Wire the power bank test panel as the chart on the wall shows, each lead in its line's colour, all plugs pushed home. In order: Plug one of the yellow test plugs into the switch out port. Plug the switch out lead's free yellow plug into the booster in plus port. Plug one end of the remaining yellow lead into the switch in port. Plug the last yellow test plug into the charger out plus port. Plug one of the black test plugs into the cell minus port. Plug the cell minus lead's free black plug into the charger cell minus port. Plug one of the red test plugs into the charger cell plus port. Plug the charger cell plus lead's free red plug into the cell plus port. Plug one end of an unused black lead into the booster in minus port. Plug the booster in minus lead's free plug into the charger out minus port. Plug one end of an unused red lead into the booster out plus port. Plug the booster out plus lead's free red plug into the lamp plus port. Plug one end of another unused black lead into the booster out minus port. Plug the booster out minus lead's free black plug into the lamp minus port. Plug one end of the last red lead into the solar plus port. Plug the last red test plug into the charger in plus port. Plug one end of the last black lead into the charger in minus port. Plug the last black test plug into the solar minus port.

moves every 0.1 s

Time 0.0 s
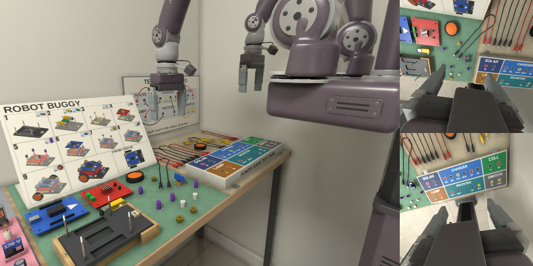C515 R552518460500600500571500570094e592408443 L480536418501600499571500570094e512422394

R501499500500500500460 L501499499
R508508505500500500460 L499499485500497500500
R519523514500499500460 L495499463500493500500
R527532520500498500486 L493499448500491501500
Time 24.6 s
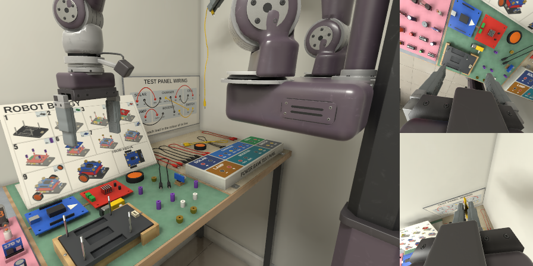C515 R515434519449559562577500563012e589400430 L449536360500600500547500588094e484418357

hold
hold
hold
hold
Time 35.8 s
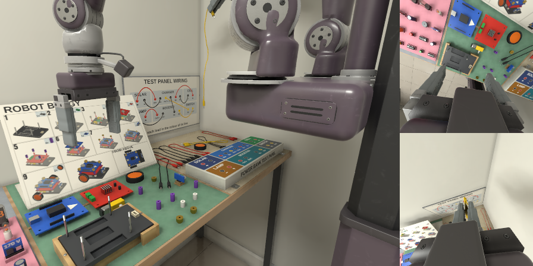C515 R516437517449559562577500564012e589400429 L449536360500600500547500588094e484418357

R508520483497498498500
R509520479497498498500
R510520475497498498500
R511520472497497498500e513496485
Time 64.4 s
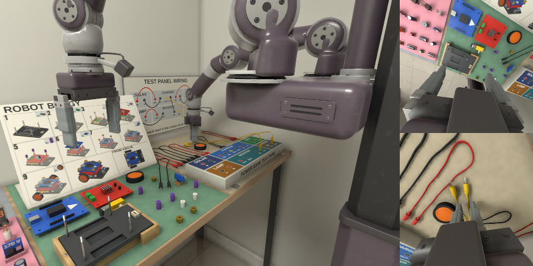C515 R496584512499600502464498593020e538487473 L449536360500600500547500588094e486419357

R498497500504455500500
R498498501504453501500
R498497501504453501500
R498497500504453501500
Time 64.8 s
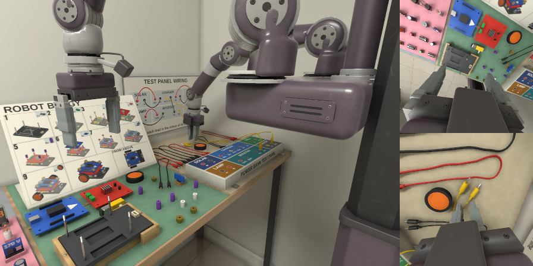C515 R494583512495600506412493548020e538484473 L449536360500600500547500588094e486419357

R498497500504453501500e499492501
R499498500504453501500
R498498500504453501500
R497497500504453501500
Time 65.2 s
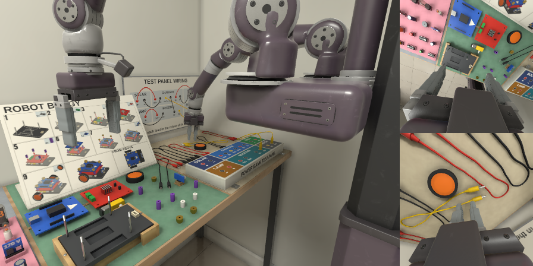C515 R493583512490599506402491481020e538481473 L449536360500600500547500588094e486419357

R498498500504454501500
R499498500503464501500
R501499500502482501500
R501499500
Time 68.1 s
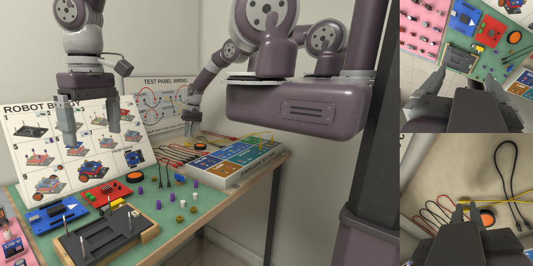C515 R489579512484599499597516521020e539481475 L449536360500600500547500588094e486419357

R500497499492545500500
R500497499492545500500
R500498499492545500500
R499498499492545499500
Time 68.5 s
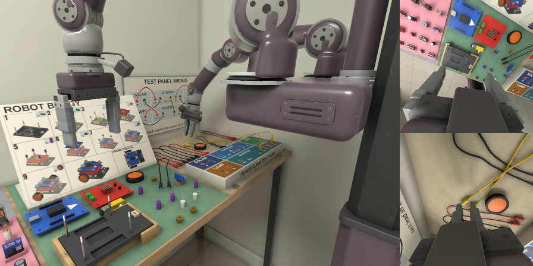C515 R489578512484599497588513455020e539481475 L449536360500600500547500588094e486419357

R499497499492546499500
R499497499492546499500
R500497499492545499500
R500498499492544499500
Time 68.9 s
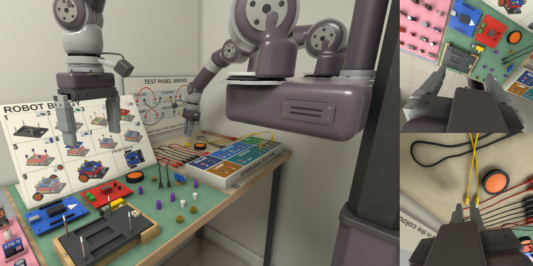C515 R488577512484599496541503409020e539481475 L449536360500600500547500588094e486419357

R501498500494530500500
R501499500498512500500
hold
hold
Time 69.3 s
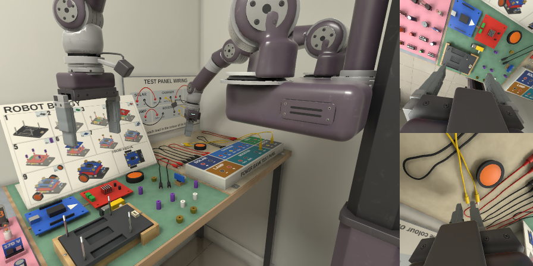C515 R488577512483599496523500403020e539481475 L449536360500600500547500588094e486419357

R499513498500502500500
R498526497500505500500
R499527498
R500518500
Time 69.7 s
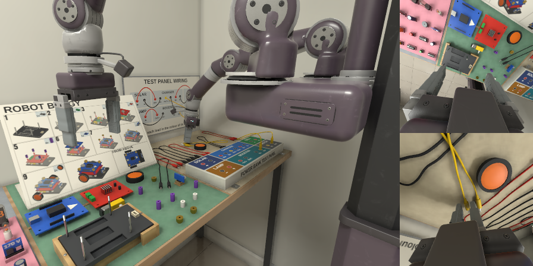C515 R487586511484599497518500402020e539491474 L449536360500600500547500588094e486419357

R501510499
R501504499500500501497
R501500500500500501496
hold
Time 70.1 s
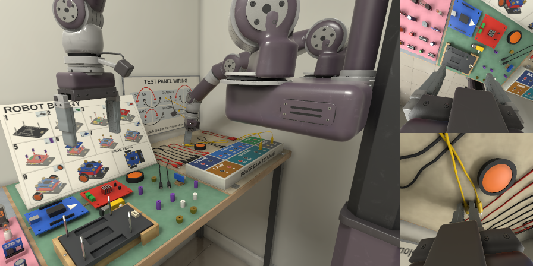C515 R487588511483598496519500402016e540495473 L449536360500600500547500588094e486419357

R502499500500500500497
hold
R501499500500500500497
hold
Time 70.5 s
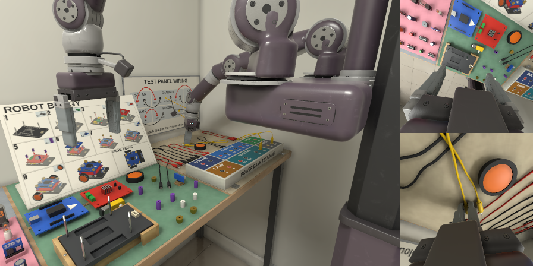C515 R487588511483598496518500402011e540495473 L449536360500600500547500588094e486419357

hold
R502496499
R502485499
R503474499501498500496
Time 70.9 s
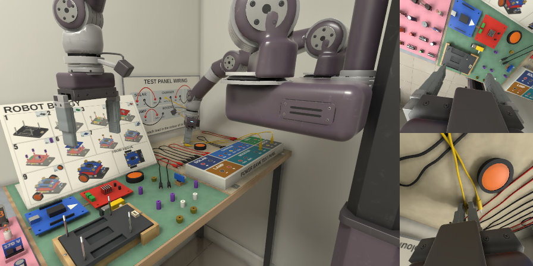C515 R487585511483598497519500402011e539492474 L449536360500600500547500588094e486419357

R507470496503488500509
R511472491506477500500
R516479486507469500500
R521487481508465500500e500461497 Le500500501
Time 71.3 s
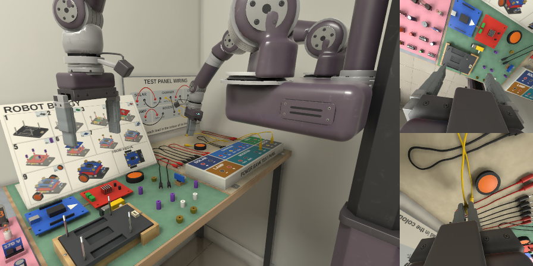C515 R492575507483599500552509415011e539473474 L449536360500600500547500588094e486419357

R524494479508464499500
R525496480509464499500
R527499482508464498500
R529501485508464498500
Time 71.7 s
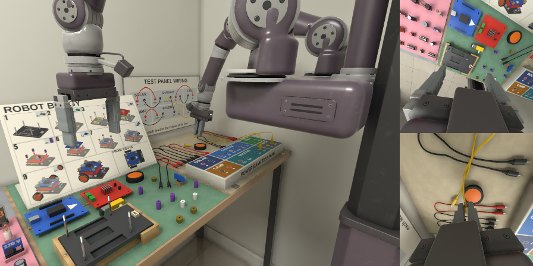C515 R502574499483599504587516454011e540460472 L449536360500600500547500588094e486419357

R531503489509464497500
R533503491511464496500
R533503493511464494500
R533504495510464494500
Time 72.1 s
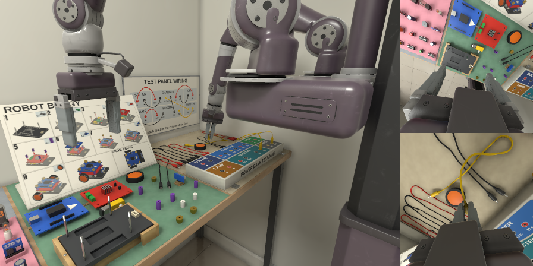C515 R516576496486598511599513508011e543456471 L449536360500600500547500588094e486419357

R533504497508464494500
R533504498507464495500
R533505498507465495500
R531506497506467496500
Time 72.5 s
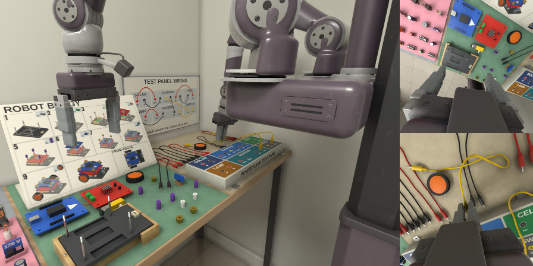C515 R529578494486598515582503558011e547455473 L449536360500600500547500588094e486419357

R523506496505477496500
R514505495503488498500
R508501494501495499500
R506497494
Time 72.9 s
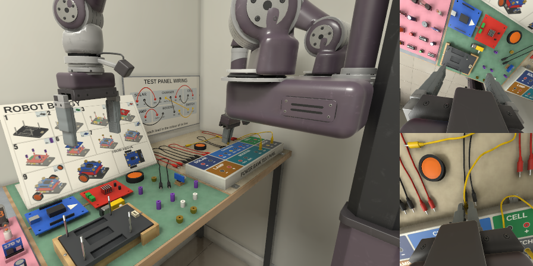C515 R535579492486598516570498571011e550455475 L449536360500600500547500588094e486419357

R505494495
R505493495
R507494494499500499509
R507494494
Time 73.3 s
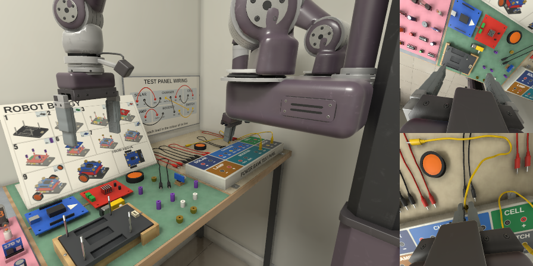C515 R536577490487598516570498571012e551453474 L449536360500600500547500588094e486419357

R507494494
R507495494
R506496494
R505495496
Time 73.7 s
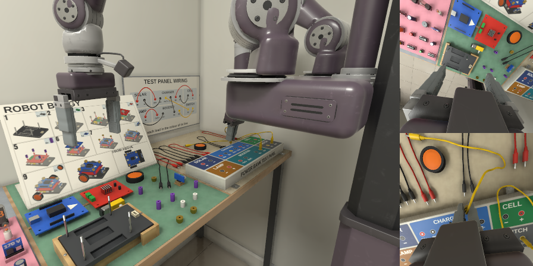C515 R539575488487598515570498571012e552451473 L449536360500600500547500588094e486419357

R503487498
R502477499500501500500
R507466496500505501500
R517462492499509501500
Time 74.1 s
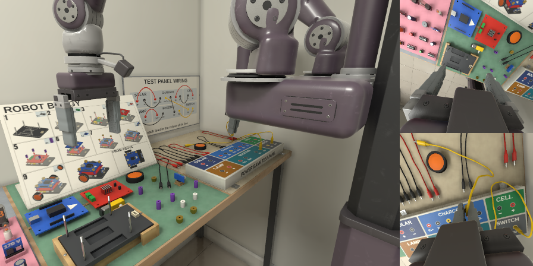C515 R541564487487598516574499568012e554442470 L449536360500600500547500588094e486419357

R532471492499512501500
R544483495499512500500
R551493498500512499500
R553499499500513499500
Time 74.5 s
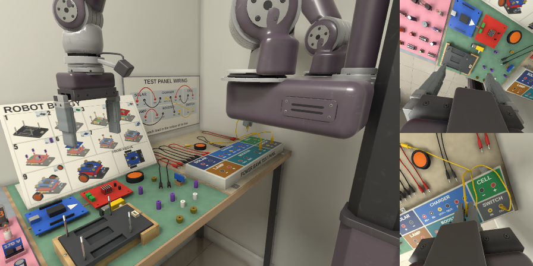C515 R559558484489598517584500554012e566433470 L449536360500600500547500588094e486419357

R554501499501513498500
R552503498501513498500
R543516498501513498500
R530529498500513499500
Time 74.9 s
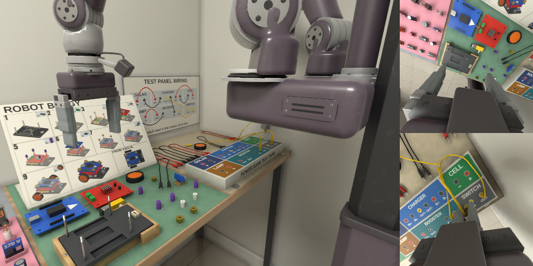C515 R578563484494598520593498537012e579436477 L450536360500600500547500588094e486419357

R516529499500512501500
R506522500500511502500
R502512499500507501500
hold
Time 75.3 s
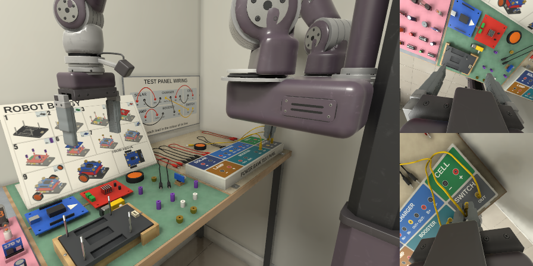C515 R581571484495598520597500525012e582446483 L449536361500600500547500588094e486419357

hold
hold
R500500500
hold
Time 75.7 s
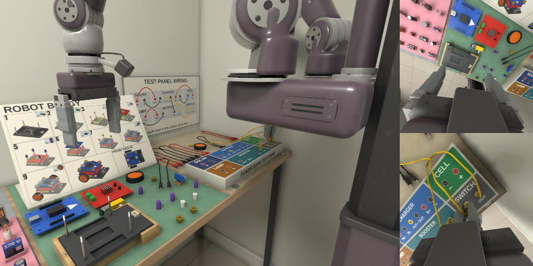C515 R581571484495598520597500525012e581446483 L449536360500600500547500588094e486419357

hold
R501502499501500501490
R501505498502500501500
R501504498
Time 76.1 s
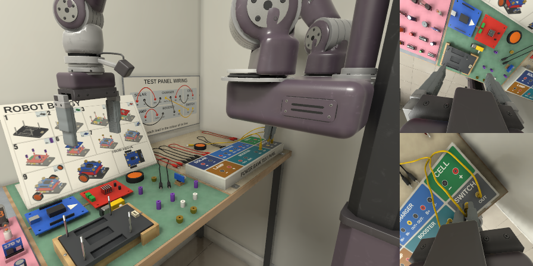C515 R581572484494598521597500525011e581448483 L449536360500600500547500588094e486419357

R501503499
R501504500
R501505500
R500507499
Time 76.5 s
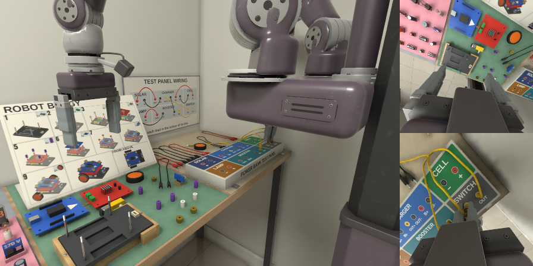C515 R581574484494598521597500525011e581450484 L449536360500600500547500588094e486419357

R500510500
R501513500
R501514500
R501512500
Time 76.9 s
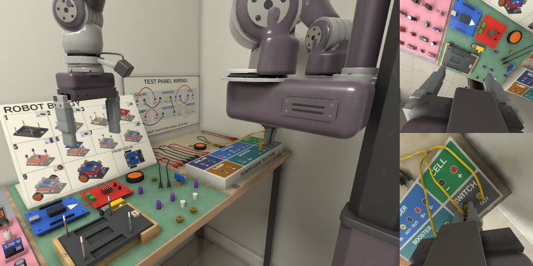C515 R581577484494597522597500525011e581454485 L449536360500600500547500588094e486419357

hold
R501505500
R501503500
R501502500
hold
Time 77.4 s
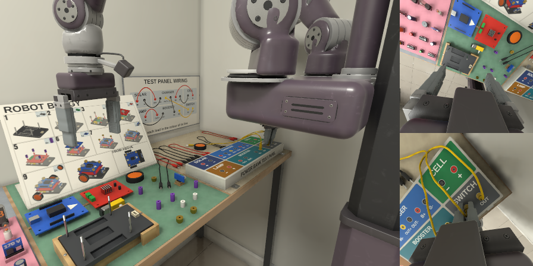C515 R581577484494597522597500525011e581454485 L449536360500600500547500588094e486419357

hold
R501500500
R501499500
R501498500
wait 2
